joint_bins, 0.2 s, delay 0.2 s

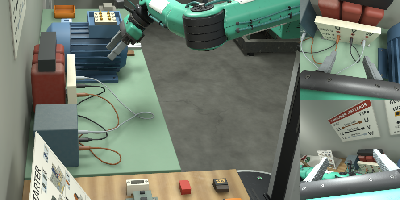R joints 47 38 -11 144 -129 84 49, 506 -177 545, 83 51 -22, 44 -85 -31, 110. L joints 82 15 -98 100 -140 78 89, 631 -46 209, 63 -6 -78, -9 -100 0, 66. Torso joints 732. Camera 876 1427 871, -22 -84 -49, -97 22 5

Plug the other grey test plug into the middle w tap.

128 128 128 128 128 128 128 255 131 136 130 140 129 132 129 162 128
